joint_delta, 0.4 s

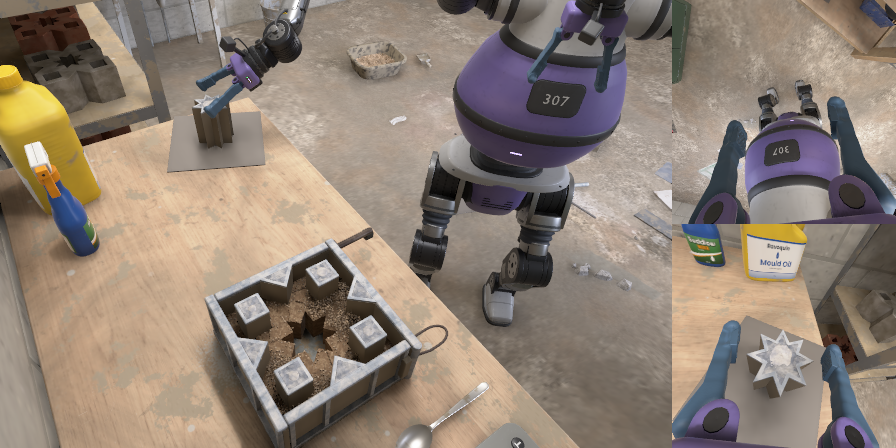R joints 47 113 -80 108 19 -44 -73, 333 -773 1000, 46 -73 -50, -85 -53 0, 100. L joints 110 2 -79 89 -70 101 -89, 371 -64 1172, 0 0 -100, 0 -100 0, 100. Torso joints 260. Camera 1174 -328 1570, -67 -11 -73, -20 98 4

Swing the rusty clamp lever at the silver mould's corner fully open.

R451499638534676452361460 L500499500499500500499500
